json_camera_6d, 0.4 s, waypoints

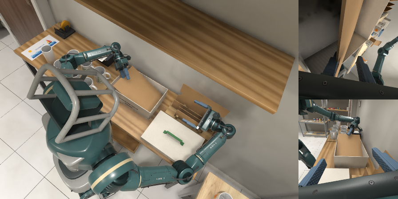R 221 62 1015, -79 -46 41, 56 -80 19, 110. L -149 -136 1238, 33 94 7, 54 -13 -83, 40. Base. Camera 1149, 11 -50 -86
{"right": {"position": [0.221, 0.062, 1.015], "rotation": [-0.245, -0.380, -0.892, 0.563, -0.804, 0.188], "gripper": 0.110}, "left": {"position": [-0.149, -0.136, 1.238], "rotation": [0.774, -0.311, 0.551, 0.539, -0.132, -0.832], "gripper": 0.040}, "base": [0.000, 0.000, 0.000]}

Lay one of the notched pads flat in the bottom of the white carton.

{"right": {"position": [0.221, 0.062, 1.014], "rotation": [-0.245, -0.380, -0.892, 0.563, -0.804, 0.188], "gripper": 0.110}, "left": {"position": [-0.144, -0.130, 1.244], "rotation": [0.666, -0.472, 0.578, 0.673, 0.045, -0.738], "gripper": 0.059}, "base": [0.000, 0.000, 0.000]}
